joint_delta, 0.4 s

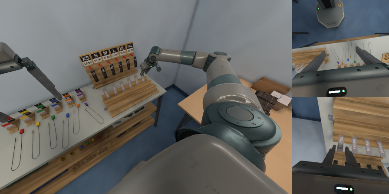R joints 72 65 -77 99 -117 62 -141, 706 -461 112, 51 -1 -86, 1 100 0, 39. L joints 117 35 -87 116 -62 96 -97, 473 130 373, 0 0 -100, 0 100 0, 128. Torso joints 706. Base. Camera 118 -48 620, 53 -39 -75, -60 -80 0

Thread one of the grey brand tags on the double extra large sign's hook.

R483481495467488477495500 L500500500501500500501500 B500500500
